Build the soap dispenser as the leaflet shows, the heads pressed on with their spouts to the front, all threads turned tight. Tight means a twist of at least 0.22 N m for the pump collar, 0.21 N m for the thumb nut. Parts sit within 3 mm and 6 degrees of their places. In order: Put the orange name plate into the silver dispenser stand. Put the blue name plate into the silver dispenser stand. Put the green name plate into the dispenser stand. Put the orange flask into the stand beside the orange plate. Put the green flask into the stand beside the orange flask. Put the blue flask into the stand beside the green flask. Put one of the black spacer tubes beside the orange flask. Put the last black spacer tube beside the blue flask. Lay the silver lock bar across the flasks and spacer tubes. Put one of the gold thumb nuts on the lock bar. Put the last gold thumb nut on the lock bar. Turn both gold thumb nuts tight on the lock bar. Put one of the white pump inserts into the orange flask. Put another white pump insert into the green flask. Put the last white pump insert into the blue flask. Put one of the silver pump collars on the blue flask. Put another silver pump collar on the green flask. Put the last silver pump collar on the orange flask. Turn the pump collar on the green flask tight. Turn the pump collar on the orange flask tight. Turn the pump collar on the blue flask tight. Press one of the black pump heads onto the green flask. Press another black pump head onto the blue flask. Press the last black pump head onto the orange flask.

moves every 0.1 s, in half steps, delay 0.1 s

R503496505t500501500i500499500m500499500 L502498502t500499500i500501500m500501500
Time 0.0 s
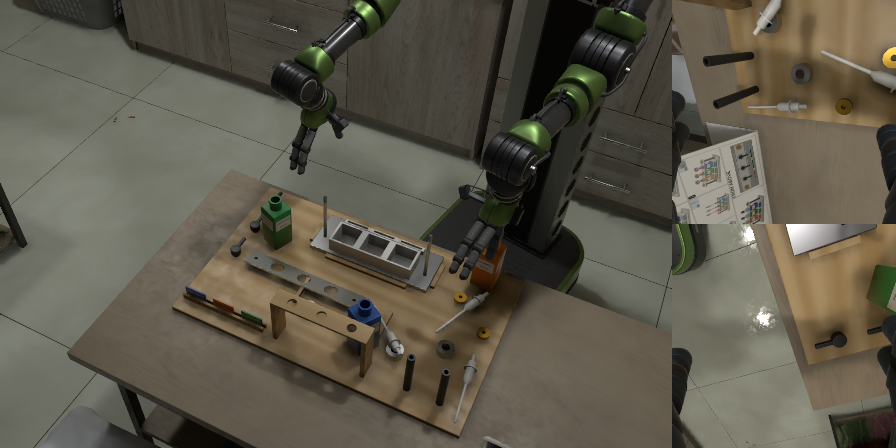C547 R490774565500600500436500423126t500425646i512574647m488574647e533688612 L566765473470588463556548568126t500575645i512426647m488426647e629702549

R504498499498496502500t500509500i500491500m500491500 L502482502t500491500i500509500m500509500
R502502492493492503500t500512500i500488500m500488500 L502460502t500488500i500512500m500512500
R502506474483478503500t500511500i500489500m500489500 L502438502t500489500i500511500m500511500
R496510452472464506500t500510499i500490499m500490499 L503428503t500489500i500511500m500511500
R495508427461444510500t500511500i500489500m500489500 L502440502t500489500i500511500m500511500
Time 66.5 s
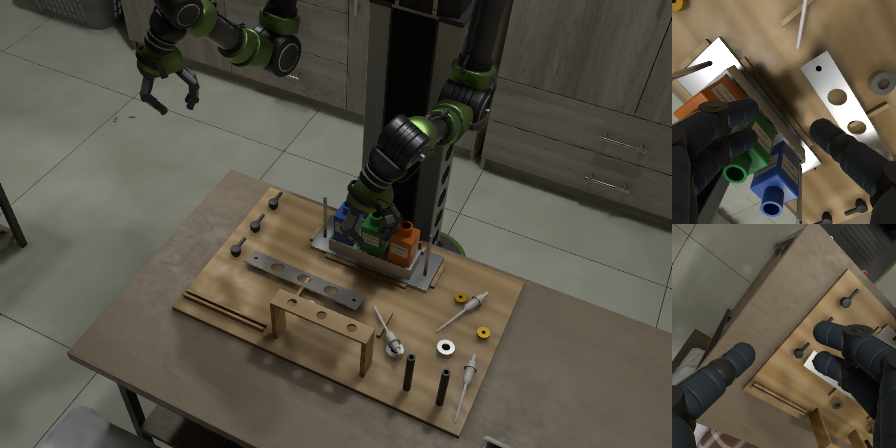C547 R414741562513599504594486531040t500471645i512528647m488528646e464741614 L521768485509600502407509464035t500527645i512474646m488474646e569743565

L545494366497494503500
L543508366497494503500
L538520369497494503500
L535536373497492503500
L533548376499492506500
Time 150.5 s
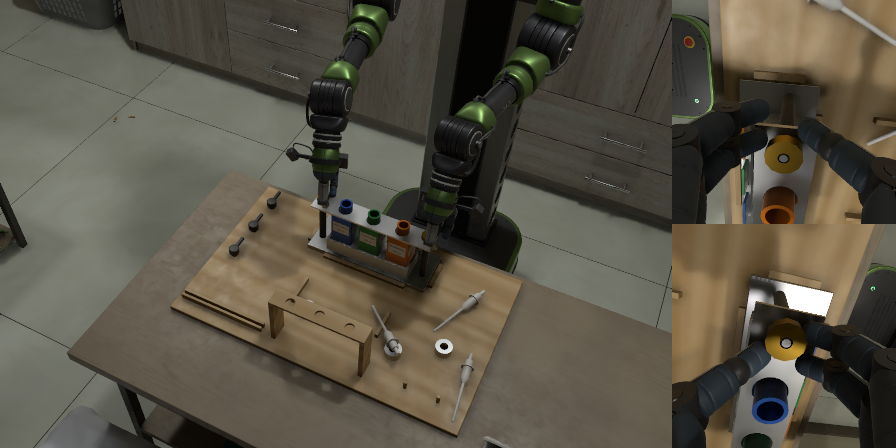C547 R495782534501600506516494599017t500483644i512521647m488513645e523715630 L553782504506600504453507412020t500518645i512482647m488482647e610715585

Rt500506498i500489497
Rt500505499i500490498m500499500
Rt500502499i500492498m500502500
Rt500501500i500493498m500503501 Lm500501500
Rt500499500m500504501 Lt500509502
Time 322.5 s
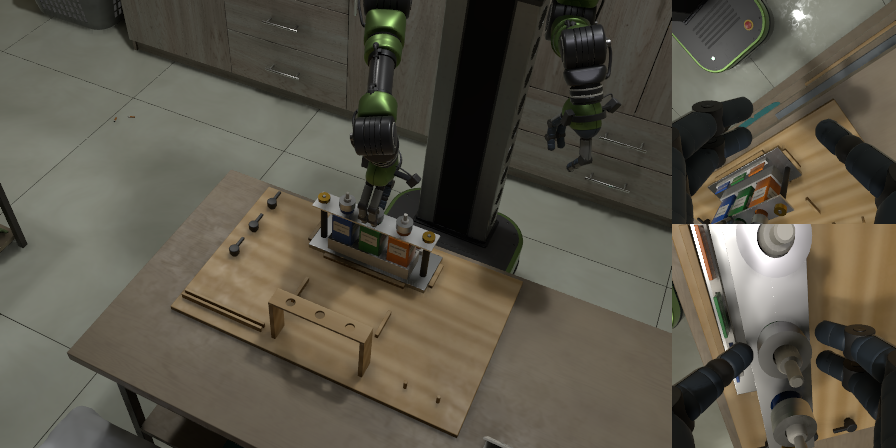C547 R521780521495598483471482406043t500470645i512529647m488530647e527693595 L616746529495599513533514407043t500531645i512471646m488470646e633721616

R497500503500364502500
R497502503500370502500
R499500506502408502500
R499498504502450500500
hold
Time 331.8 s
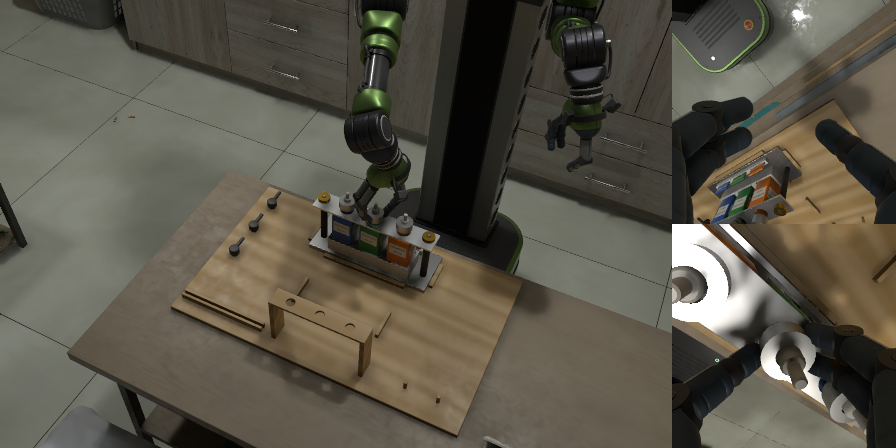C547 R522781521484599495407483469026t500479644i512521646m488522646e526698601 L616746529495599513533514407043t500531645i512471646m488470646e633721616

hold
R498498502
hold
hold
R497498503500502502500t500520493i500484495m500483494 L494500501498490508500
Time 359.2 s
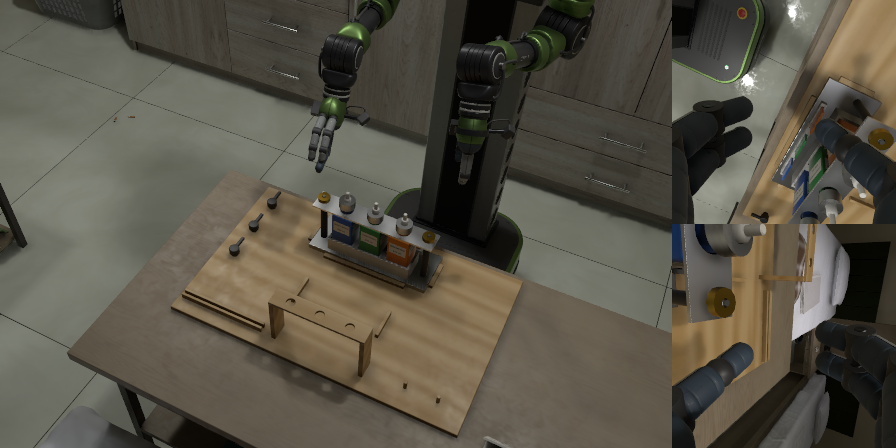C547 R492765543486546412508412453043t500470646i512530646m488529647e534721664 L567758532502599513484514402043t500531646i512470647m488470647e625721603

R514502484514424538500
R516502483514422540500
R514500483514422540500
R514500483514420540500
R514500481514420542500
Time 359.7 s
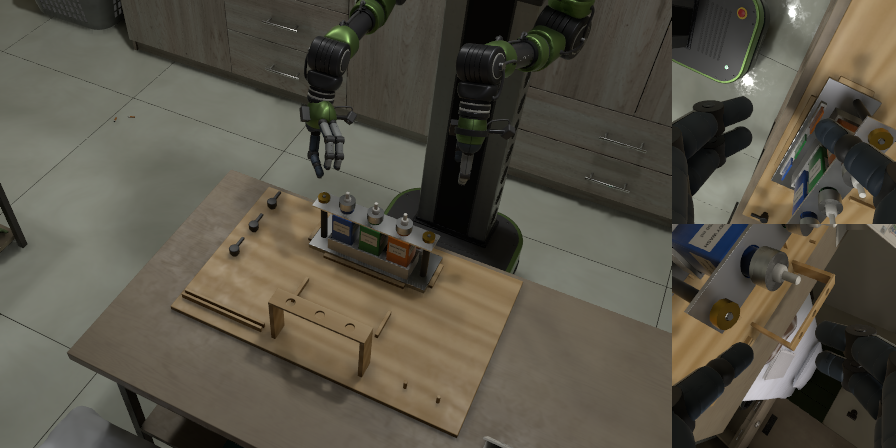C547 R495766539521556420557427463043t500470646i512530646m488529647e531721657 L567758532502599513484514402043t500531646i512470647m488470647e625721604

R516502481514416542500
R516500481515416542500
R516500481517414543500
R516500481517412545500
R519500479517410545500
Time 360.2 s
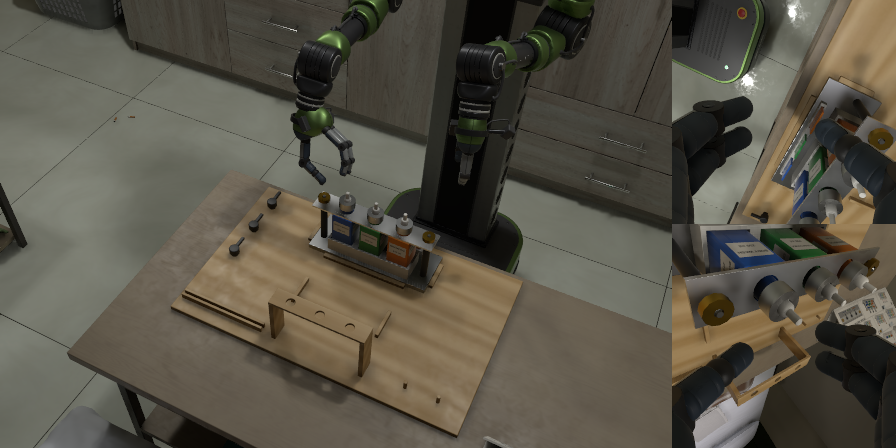C547 R499766535542572445586449499043t500470646i512530646m488529647e526719645 L567758532502599513484514402043t500531646i512470647m488470647e625721604

R519500479517408545500
R521498478517408545500
R521500478519406545500
R521500478519404545500
R521500480521404545500
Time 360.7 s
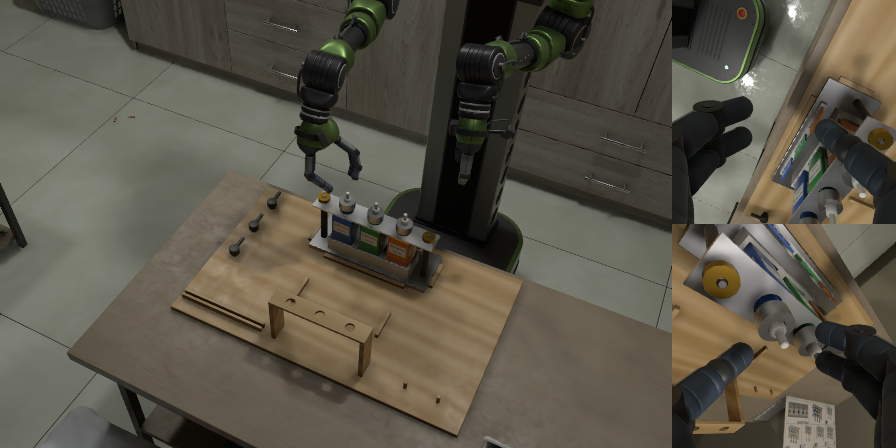C547 R503767531539591486580474554043t500470646i512530646m488529647e523715631 L567758532502599513484514402043t500531646i512470647m488470647e625721604

R523500480519404545500
R522500482519408545500
R517500485515422536500
R512498490511442527500
R507500497507468514500 L502498502
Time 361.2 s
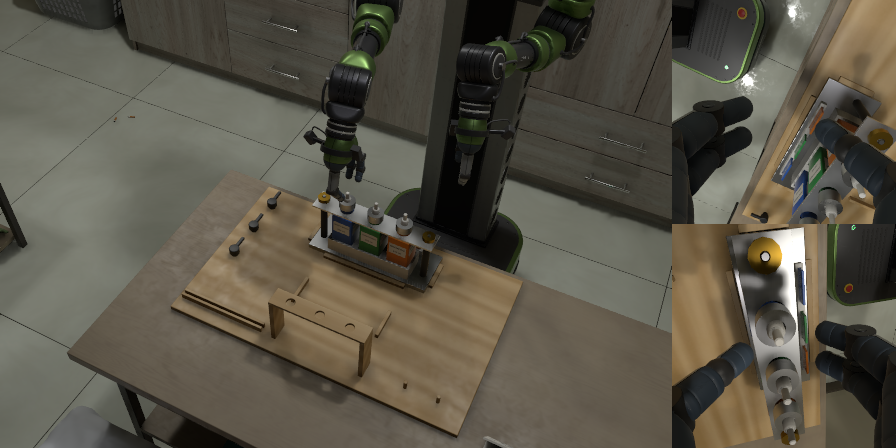C547 R506768528508598515538483591043t500470646i512530646m488529647e525711621 L567758532502599514484514402043t500531646i512470647m488470647e625721604

R504498501503486507500
hold
hold
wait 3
R501498504
hold
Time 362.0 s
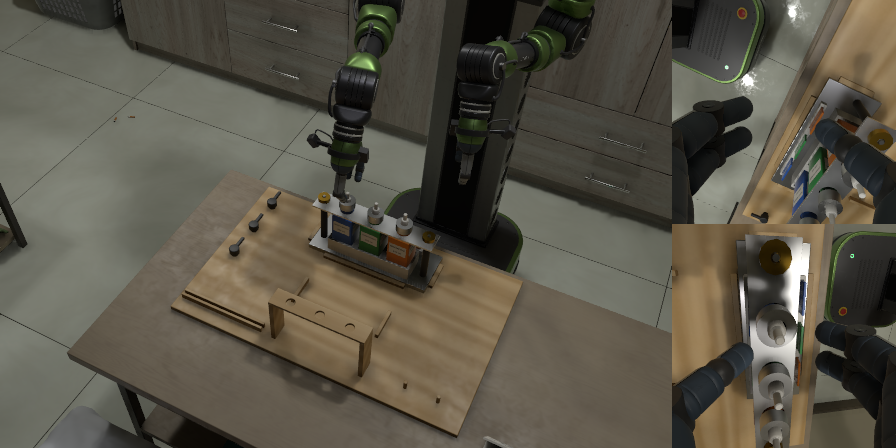C547 R506768528506598516535483592043t500470646i512530646m488529647e526711620 L567758532502599514484514402043t500531646i512470647m488470647e625721604

hold
hold
R500510502
R500524502
R500542502
R502552502
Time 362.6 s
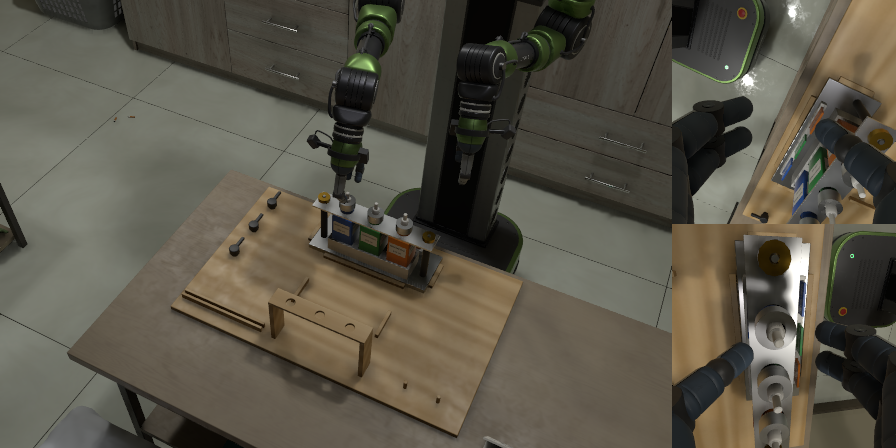C547 R506770528506598516535483592043t500470646i512530646m488529647e526711621 L567758532502599513484514402043t500531646i512470647m488470647e625721604

R502550502
R502542502
R502524502
hold
hold
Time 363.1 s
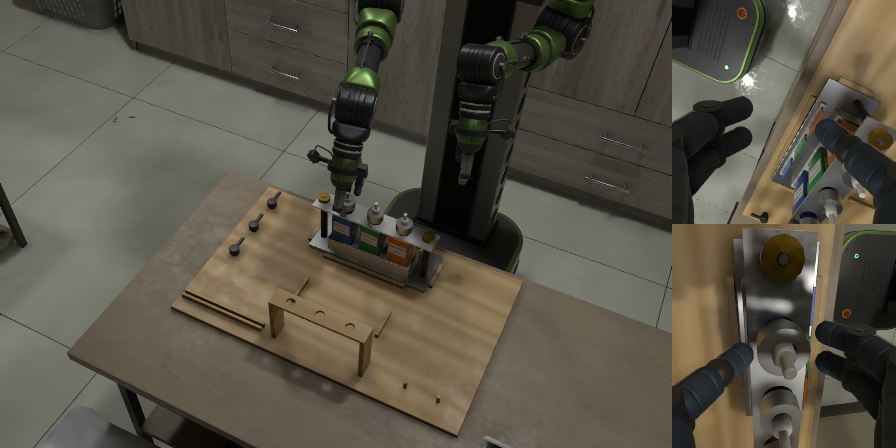C547 R506779528506598516535482592043t500470646i512530646m488529647e526711620 L567758532502599513484514402043t500531646i512470647m488470647e625721604

hold
R500498502
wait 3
R500498502
hold
hold
R500498502500502500500t500505500i500495500m500495500
R498498502500504500500
R498498502500506500500t500505500m500495500
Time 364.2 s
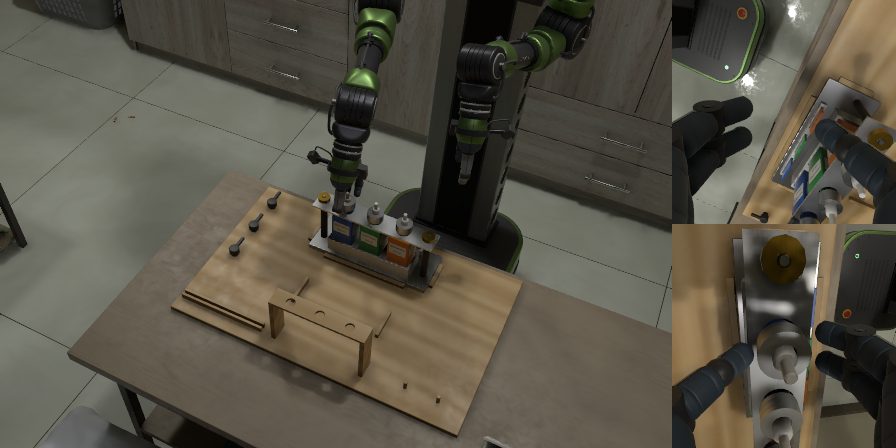C547 R506779528506598516536483592036t500473646i512527646m488526646e526711620 L567758532502599514484514402043t500531646i512470647m488470647e625721604

R500500502500510500500t500501500i500499500m500499500
R500500502500522500500t500508498i500495499m500495499
R500500502500540500500t500515495i500489497m500489497
R499498504500574500500t500518493i500486496m500486496
R499498506500604500500t500514495i500489497m500488497
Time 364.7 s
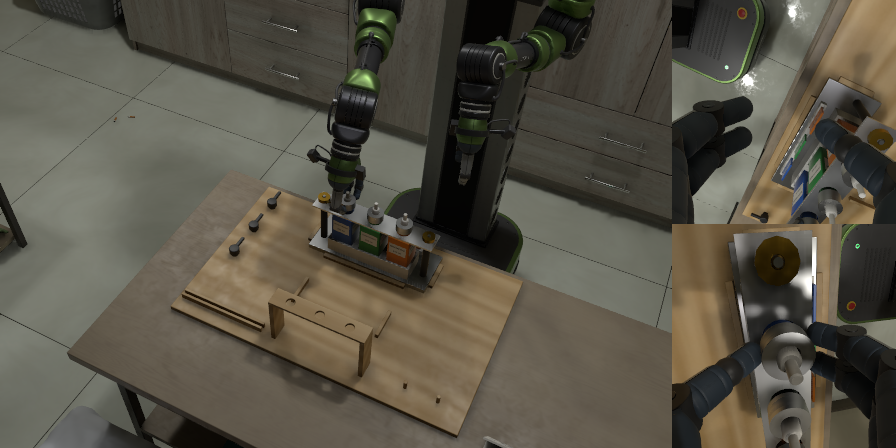C547 R506780528510598515555482582027t500479644i512523646m488523646e526710619 L567758532502599514484514402043t500531646i512470647m488470647e625721604

R499498506500628500500t500512496m500489497
R499498504500636500500t500510497i500491498m500490497
R499498504500638502500t500509497i500492498
R499498504500638502500t500508498i500493498m500492498
R501498504500638502500
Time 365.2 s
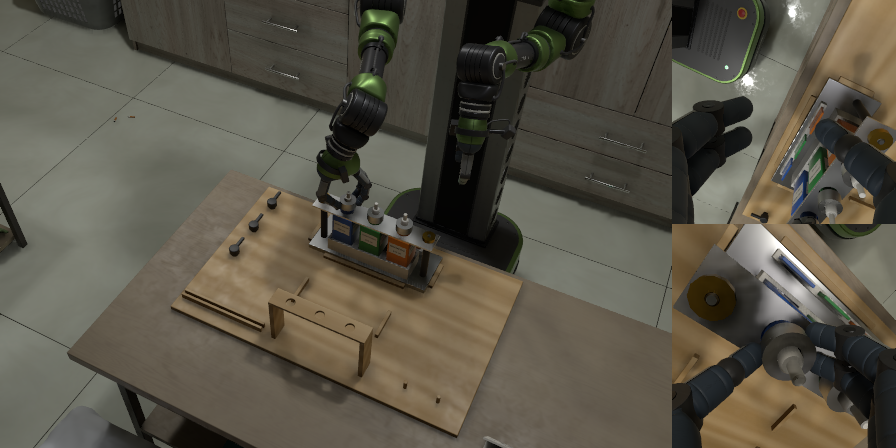C547 R506780529518598502598482511028t500478644i512523646m488523646e526707614 L567758532502599513484514402043t500531646i512470647m488470647e625721604

R501498504500638500500t500508498
R503498505500638500500t500508498i500494499m500493498
R501498504500638500500
R503498505500638500500t500507498i500495499
R503498503500638498500m500494499
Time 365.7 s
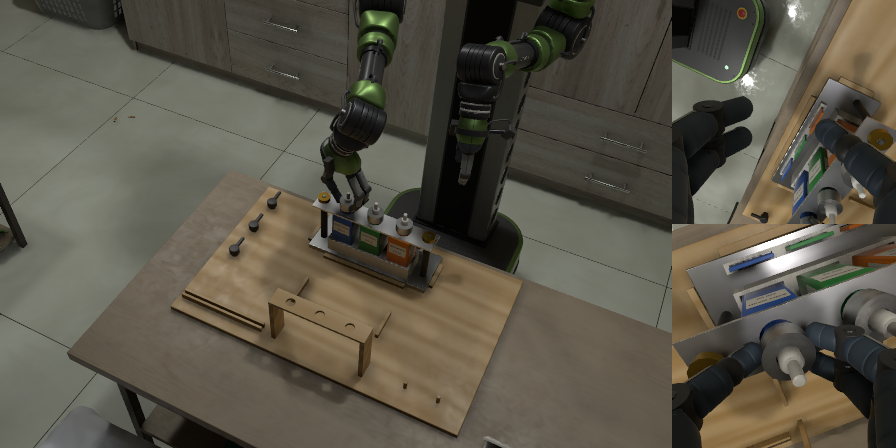C547 R506780529509598485553482417028t500478645i512523646m488523646e524702606 L567758532502599513484514402043t500531646i512470647m488470647e625721604

R503498503500638498500t500506499
R503498503500638498500i500496499
R503500503500638500500m500495499
R502500502500640500500t500505499i500497499m500496499
R502500500500640500500t500504499i500498499m500497499
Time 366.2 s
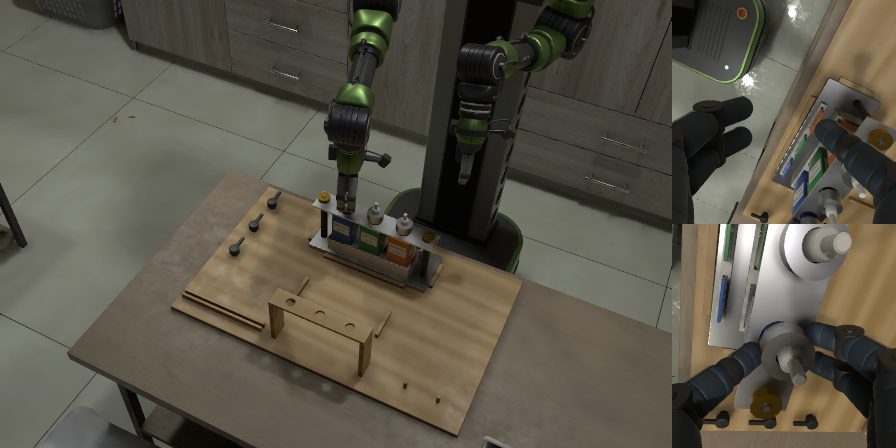C547 R506780529492598484458482411029t500477645i512523646m488523647e521700604 L567758532502599514484514402043t500531646i512470647m488470647e625721604

R502498500498638498500t500503499m500498499
R502500500498638498500t500502500i500499500
R502500500498638500500t500503499m500497499
R500498498500638500500t500505499i500497500m500495499
R500500500500632500500i500496499
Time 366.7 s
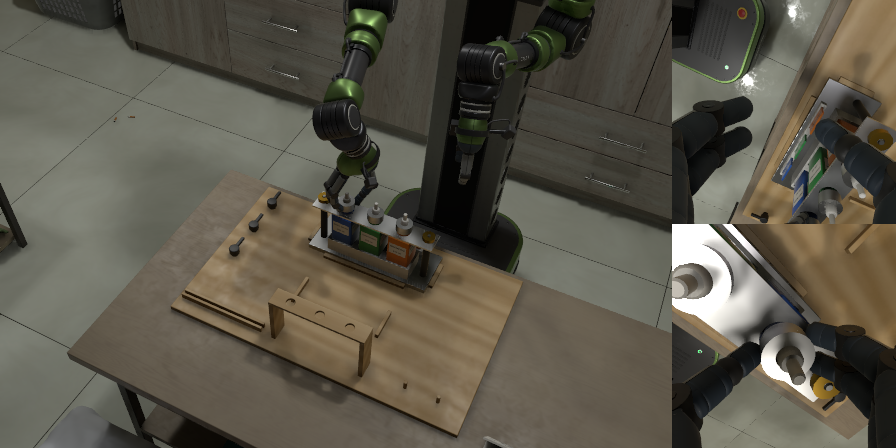C547 R507780528483598496404482480030t500477645i512523646m488523646e520704610 L567758532502599514484514402043t500531646i512470647m488470647e625721604

R500498500498594498500
Ri500497499m500496499
R502498502498516500500t500504499i500498499m500497499
Rt500503499
Ri500499499m500498499
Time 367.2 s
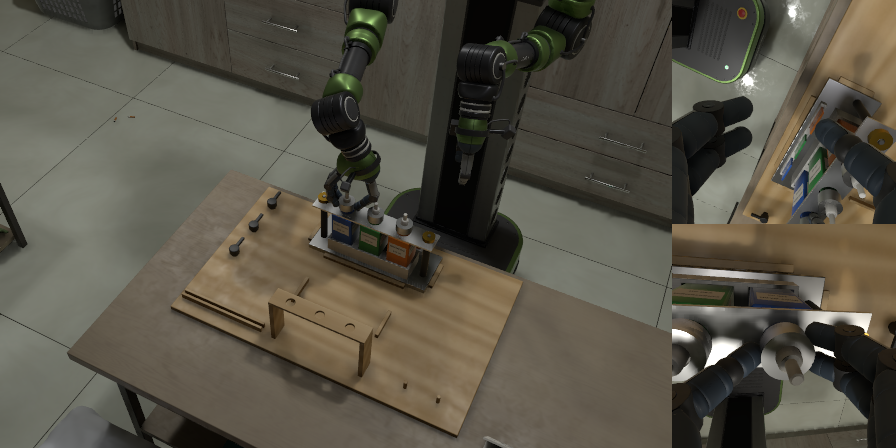C547 R507780528484599505406483530029t500477645i512523646m488523646e521706613 L567758532502599514484514402043t500531646i512470647m488470647e625721604

Rm500497499
Ri500498500
R500498502500498500500t500501500i500499500m500499500
R500498502500494500500t500499500i500501500m500501500
R500498502500488500500t500497500i500502500m500502500
R502496502500476500500t500496500i500504500m500504500
R501496504500444502500t500495500i500505500m500505500
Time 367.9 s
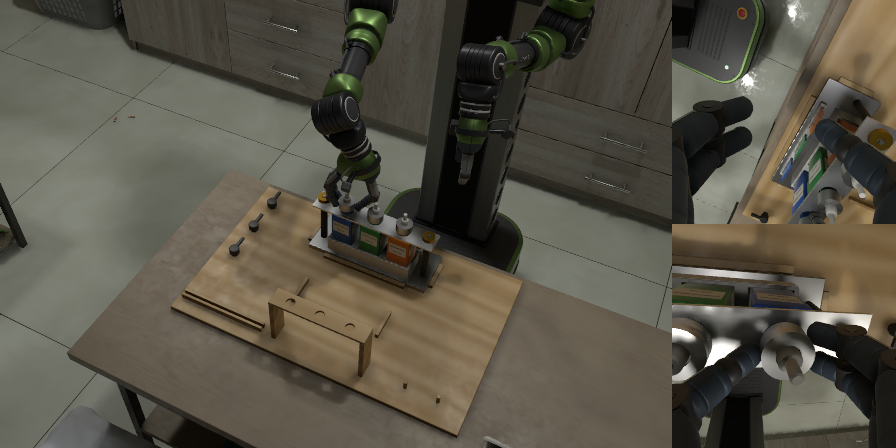C547 R507780528484599504404483524034t500474645i512525646m488525646e521706613 L567758532502599513484514402043t500531646i512470647m488470647e625721604

R501496506500410502500t500495500
R501496506500384500500
R501496506502374500500
R501496506502370500500
R501498506502370500500
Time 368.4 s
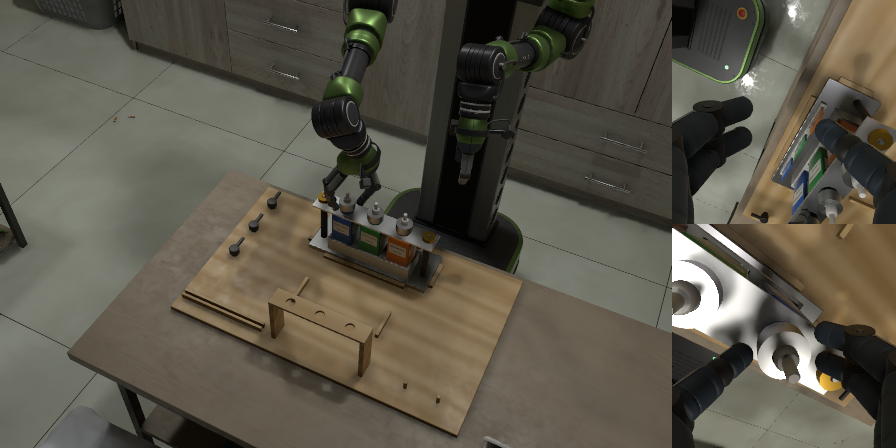C547 R506779529485598490415482450043t500469645i512529646m488529647e520702608 L567758532502599514484514402043t500531646i512470647m488470647e625721604

R499498506502370500500
R499498504502372500500
R497498503502370500500
R499498504502370500500
R498498502500370500500
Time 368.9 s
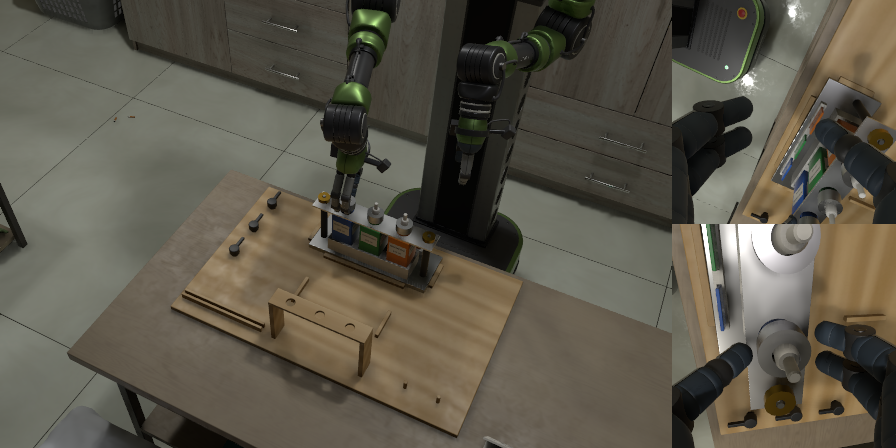C547 R506779529497598483483482403043t500469645i512529646m488529647e522700604 L567758532502599513484514402043t500531646i512470647m488470647e625721604

R498498502500372500500
R498498502500372500500
R500498502502370502500
R500498502502370502500
R498498500500370502500
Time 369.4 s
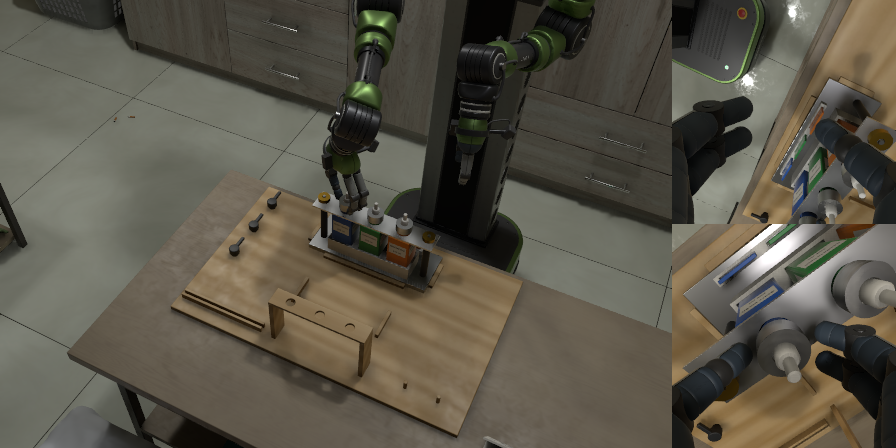C547 R506779529514598489575482437043t500469645i512529646m488529647e525703608 L567758532502599514484514402043t500531646i512470647m488470647e625721604

R498498500500370500500
R500498500500370500500
R500498500500370502500
R502498500500372502500
R502500500500372502500
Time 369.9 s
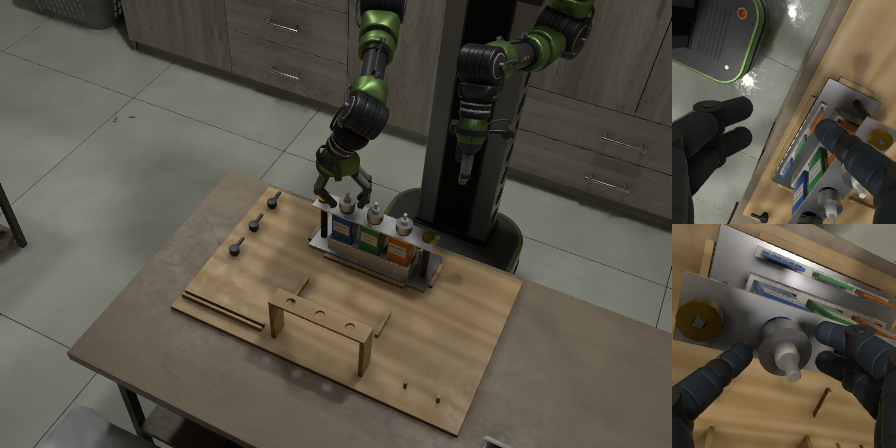C547 R506779528518598503597482516043t500469645i512529646m488529647e526708615 L567758532502599514484514402043t500531646i512470647m488470647e625721604

R502502500500372500500
R502502500498370500500
R500502500498378500500
R500500500498414502500
R500498500498454502500
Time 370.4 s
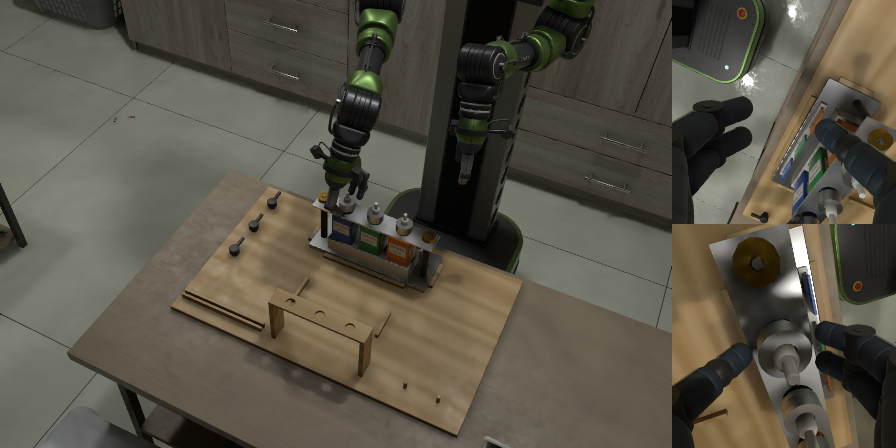C547 R506780528508598516541482590043t500469645i512529646m488529647e526710619 L567758532502599514484514402043t500531646i512470647m488470647e625721604

hold
hold
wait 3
R501500504
hold
hold
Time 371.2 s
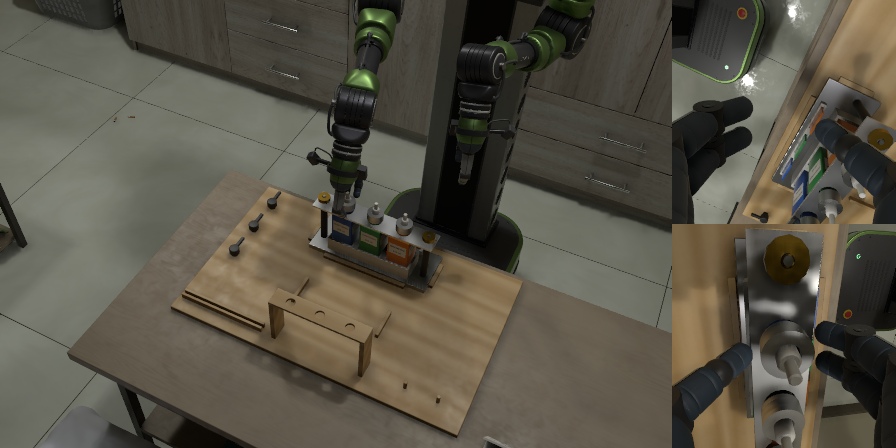C547 R506780528506599516535483592043t500469645i512529646m488529647e526711620 L567758532502599514484514402043t500531646i512470647m488470647e625721604

hold
R501498504500502500500t500504500i500496500m500496500
R501498504500504500500t500505500m500495500
R499498504500508500500t500505500i500496500m500495500
R500498502500512500500t500504500i500496500m500496500
R500498502500522500500t500509498i500494499m500493499
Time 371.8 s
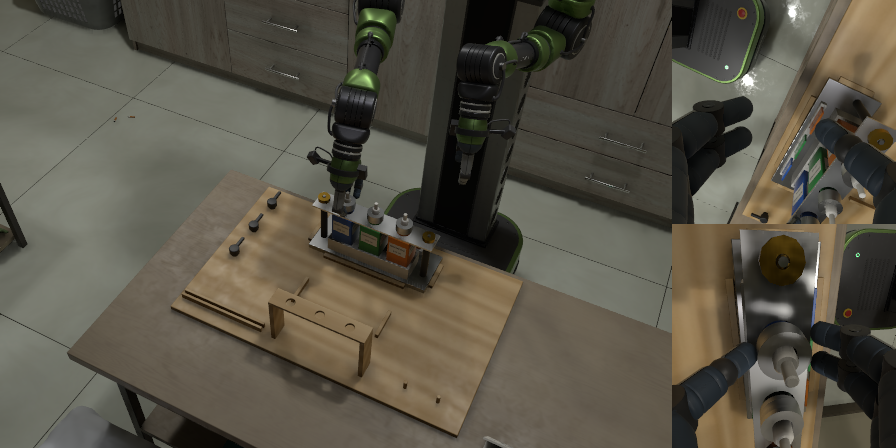C547 R506780528507599516537483591034t500474645i512525646m488525647e526711620 L567758532502599514484514402043t500531646i512470647m488470647e625721604

R500498502500538500500t500519493i500485496m500485496
R499498504500572500500t500519492i500485495m500485495
R499498506500606500500t500517494i500486496m500487496
R499498506500628500500t500514496i500488497m500489497
R499498506500636500500t500512496i500490497m500490497
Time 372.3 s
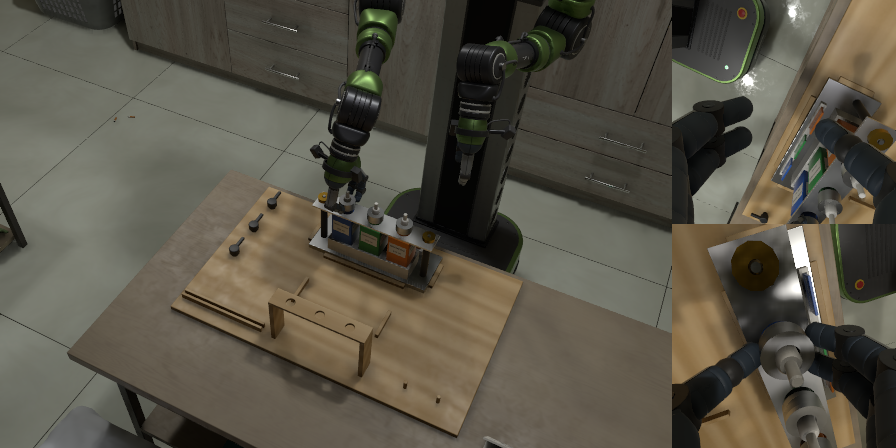C547 R506780529514598512574482565028t500478644i512522646m488522646e526710618 L567758532502599514484514402043t500531646i512470647m488470647e625721604

R499498506500638500500t500511497i500491498m500491498
R499498506500638500500t500510497i500492498m500492498
R501498506500638500500t500509498m500493498
R501498506502638500500i500493498
R503498505502638500500t500508498m500494498
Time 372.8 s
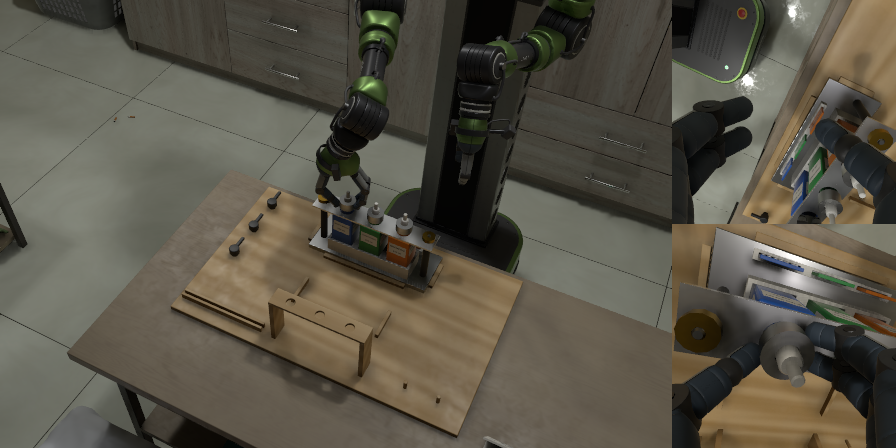C547 R506780529517598494594482472029t500477645i512523646m488522646e526706611 L567758532502599513484514402043t500531646i512470647m488470647e625721604

R503498505502638500500t500508498i500494498
R503498505500638500500t500507498m500495498
R503498505500638500500i500495499m500495499
R503498505500638500500
R503498503500638500500t500508498i500494498
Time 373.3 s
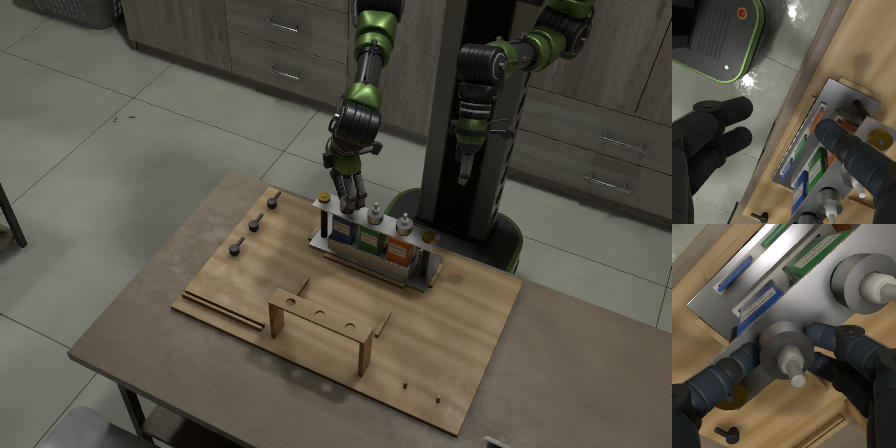C547 R506780529505598483526482405029t500477645i512523646m488522646e523701605 L567758532502599514484514402043t500531646i512470647m488470647e625721604

R503500503500638500500
R503500503500638498500
R502498500500640498500
R502498500500640498500
R502498500500638500500t500506498m500494498
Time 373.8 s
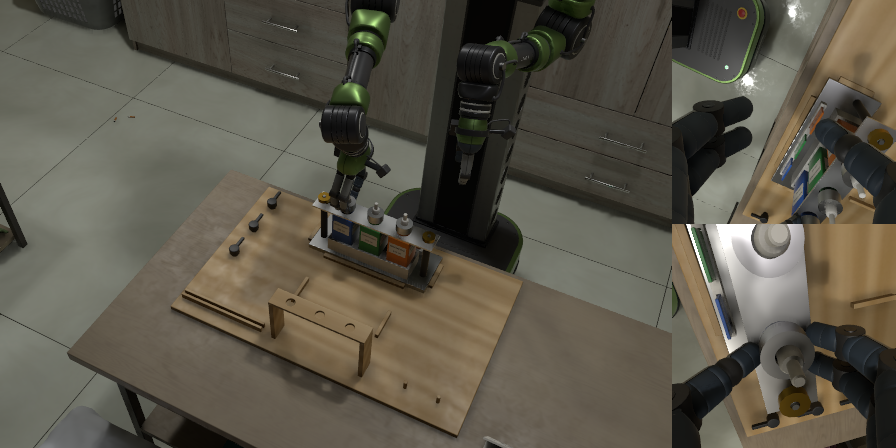C547 R506780529487598489426482435029t500477645i512523646m488522647e521701606 L567758532502599514484514402043t500531646i512470647m488470647e625721604

R502498500498638500500
R502498498498638500500
R502498500498632498500t500508498m500494498
R502498500498594498500t500510497i500492498m500493498
Rm500492498
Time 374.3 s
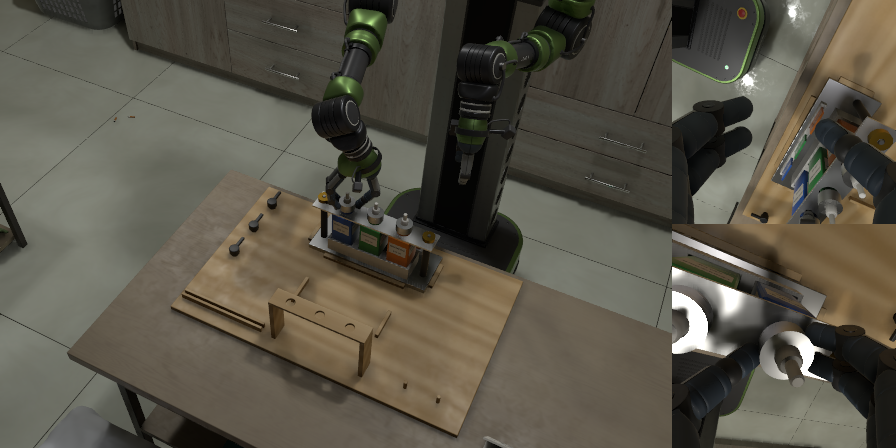C547 R507780529483598503403483517029t500476645i512523646m488522646e521706613 L567758532502599514484514402043t500531646i512470647m488470647e625721604

hold
hold
hold
Rt500507498i500494498m500494498
R502498502500496500500t500502500i500498500m500498500
R502498502500490500500t500499500i500501500m500501500
